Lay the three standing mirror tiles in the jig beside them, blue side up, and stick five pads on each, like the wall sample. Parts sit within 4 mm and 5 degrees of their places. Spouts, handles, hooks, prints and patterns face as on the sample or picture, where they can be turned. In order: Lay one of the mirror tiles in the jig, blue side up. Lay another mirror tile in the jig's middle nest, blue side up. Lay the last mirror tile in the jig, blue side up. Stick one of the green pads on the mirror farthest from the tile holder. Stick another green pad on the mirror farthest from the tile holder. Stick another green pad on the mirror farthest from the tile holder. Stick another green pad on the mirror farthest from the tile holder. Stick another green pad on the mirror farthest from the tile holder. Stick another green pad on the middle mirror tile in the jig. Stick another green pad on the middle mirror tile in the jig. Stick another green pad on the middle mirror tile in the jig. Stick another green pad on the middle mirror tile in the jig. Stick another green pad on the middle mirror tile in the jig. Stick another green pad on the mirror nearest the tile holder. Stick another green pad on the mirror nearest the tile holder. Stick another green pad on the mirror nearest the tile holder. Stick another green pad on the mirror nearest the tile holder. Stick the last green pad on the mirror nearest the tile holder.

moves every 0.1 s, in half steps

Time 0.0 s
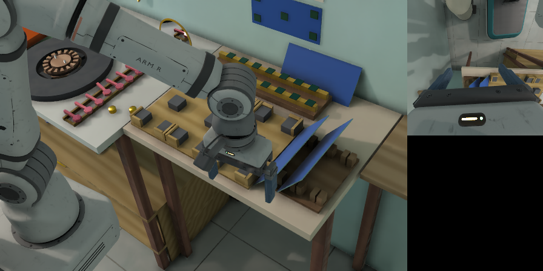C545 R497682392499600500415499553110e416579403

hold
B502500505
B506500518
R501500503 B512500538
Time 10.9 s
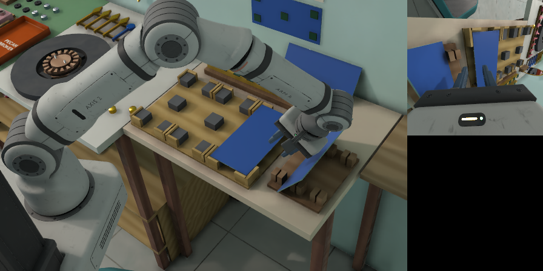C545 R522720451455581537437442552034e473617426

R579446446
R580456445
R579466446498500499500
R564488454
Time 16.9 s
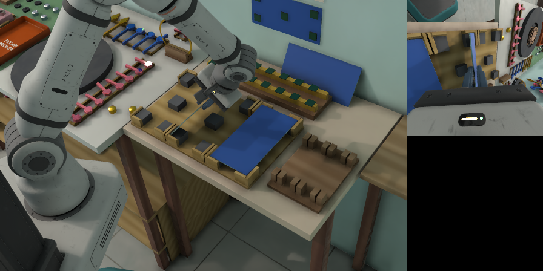C545 R474715489454581536438441552012e447595446

hold
hold
hold
R501500498
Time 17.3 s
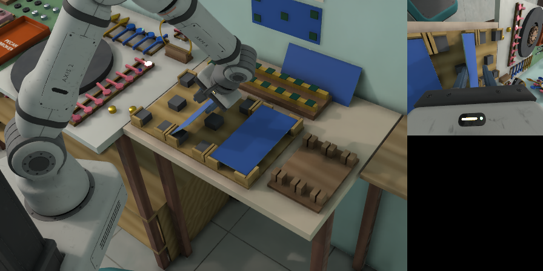C545 R474716489454581536438441552034e447595446

R507508495
R511518491
R517530486
R523540482
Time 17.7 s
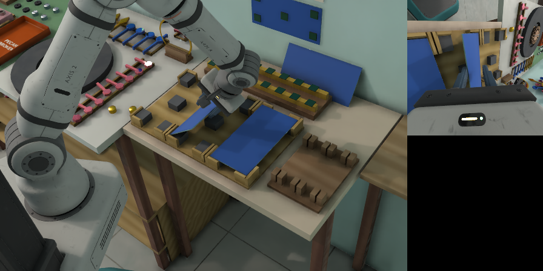C545 R475718487454581536438441552034e450597446

R523548482
R517552486
R511552491
R508546494
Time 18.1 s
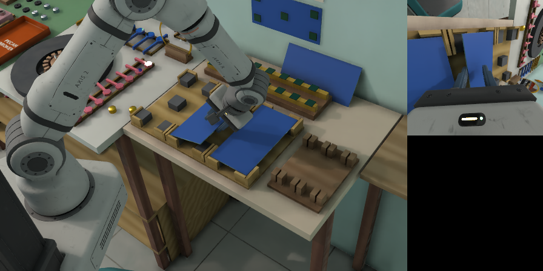C545 R480730484454581536438441552034e459604446

R505536497
R501528498
R500514500
hold
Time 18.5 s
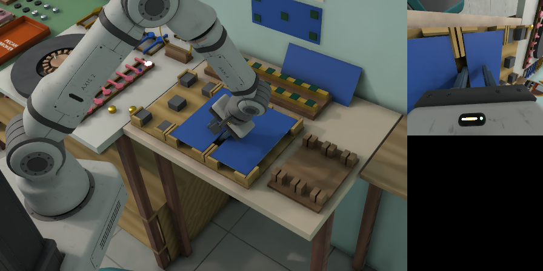C545 R480737483454581536438441552034e462608447

R500500500
hold
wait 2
R505490494
R513478490
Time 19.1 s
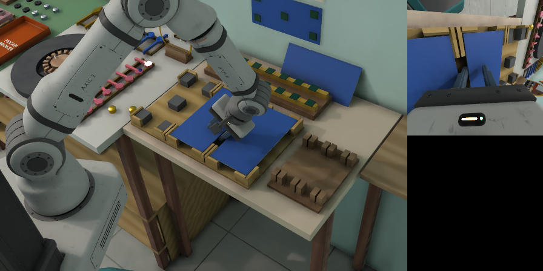C545 R481736483454581536438441552034e462608447

R524460486498494499500
R532450487497488497500
R529464503495478493500
R522486521492470491540
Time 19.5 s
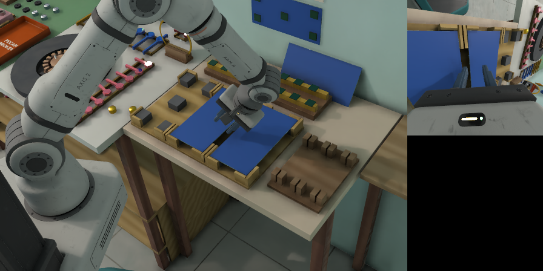C545 R487727481453583531432444547034e459605446

R518496531491466489540
R517498530491466489540
R515498528491468489540
R517496530489468488540
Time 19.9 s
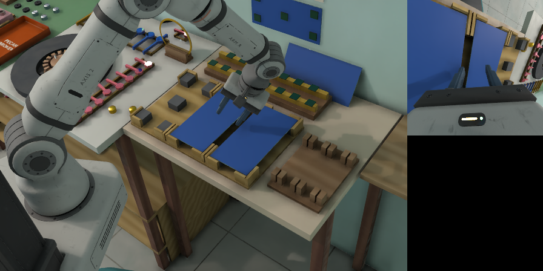C545 R490727487454587515419451533049e459607454

R518496531489466488540
R517496530491466489536
R518498528491466489500
R520496529491466489500
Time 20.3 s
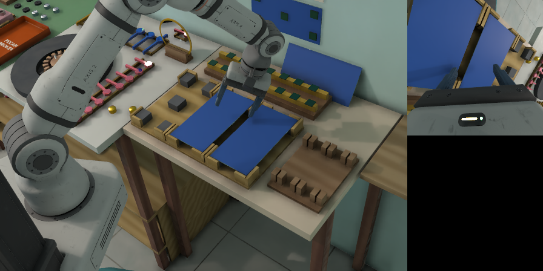C545 R495726494461592495408462512089e457610462

R518496531491466489500
R518496531491468489500
R518496531491468489500
R520496529491466489500
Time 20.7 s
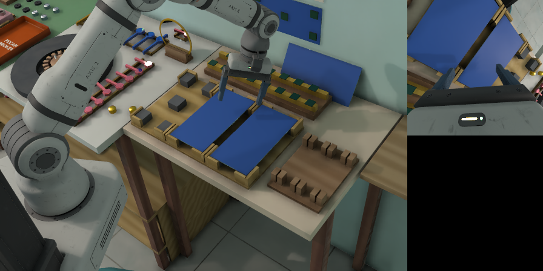C545 R499725501471593479405469491098e455613470

R521496531491466489500
R520494532492466488500
R520494532492466488500
R521494531491466489500
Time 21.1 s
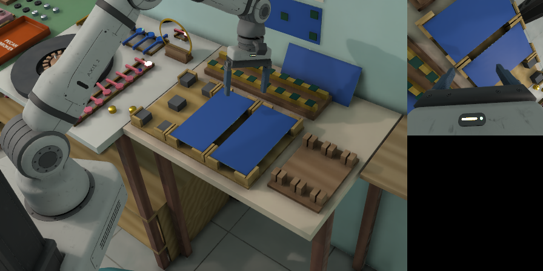C545 R503725507484594469408475471098e453616477

R521496531491468489500
R521496534491468489500
R521494534491466489500
R521494534491466489500
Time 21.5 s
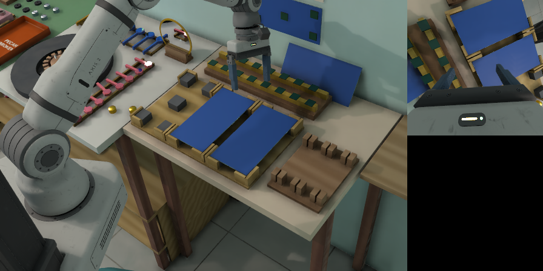C545 R508724514500592460416478451098e451620483

R521494534491466489500
R521494534490466487500
R520492535490466487500
R520492535491468489500
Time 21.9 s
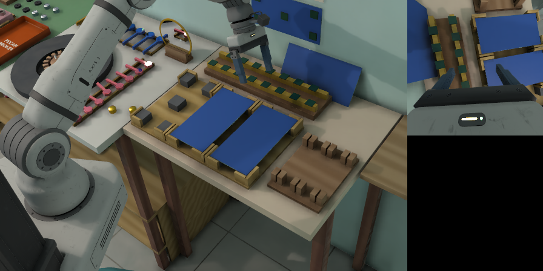C545 R513722522521587455431481430098e448623488

R522494536491466489500
R523494535491466489500
R522492536492466488500
R522492536492466488500
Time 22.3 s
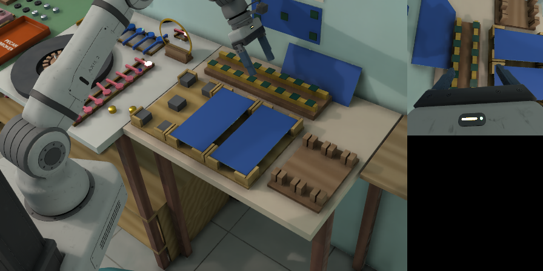C545 R517721529536582456447480418098e445625492

R522494536491466489500
R520496538491468489500
R525504536491468489500
R526516535492470491500
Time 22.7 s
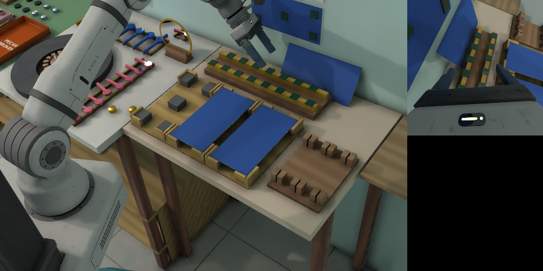C545 R522720538553576462467477408098e443628495

R528534526494476492500
R526546516497486495500
R518540507500494497500
R512524502
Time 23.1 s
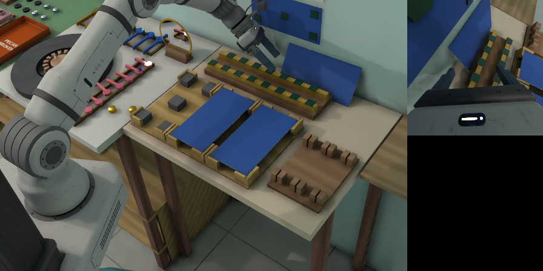C545 R528729543562572468481474405098e445635498

hold
R501502498500500500500
hold
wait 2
R507504495
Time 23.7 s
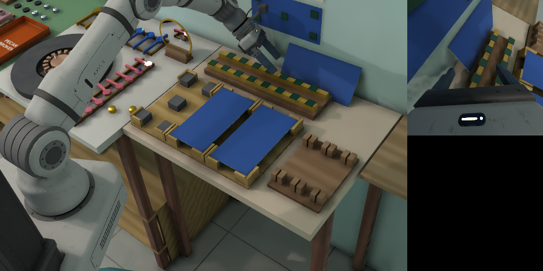C545 R528730542562572468481474405098e446636498

R515508489
R524510484499500502500
R528508482
R524506484
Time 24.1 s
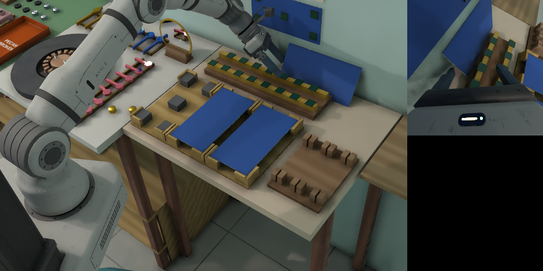C545 R533732539561572468481474405098e449638497

R519502487
R511500493
hold
hold
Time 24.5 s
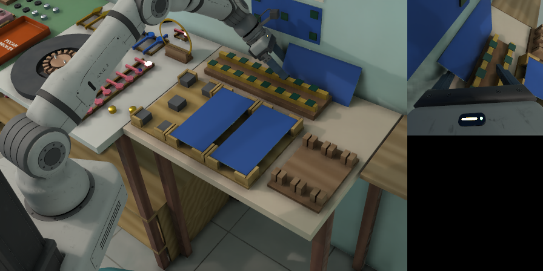C545 R536732538561572468481474405098e450638496

hold
hold
R503498497
R505498494
R501498498504500501500
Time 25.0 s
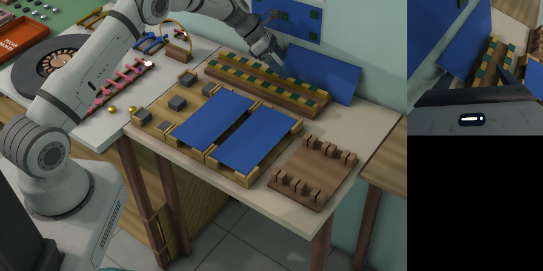C545 R536732537561572468481474405098e450638496

R495500503507502504460
R492500506510504503460
R494502508513506503460
R492502509516510503460
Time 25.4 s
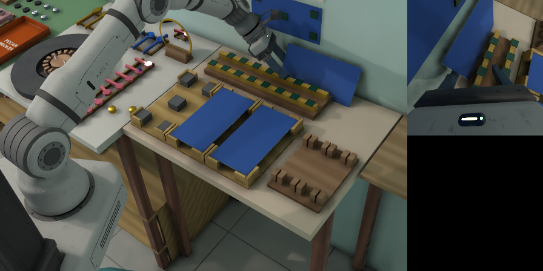C545 R535732539558576472478482404074e450636495

R492500509519510503460
R494498510520512501460
R495498509520514501460
R496496507521514500460
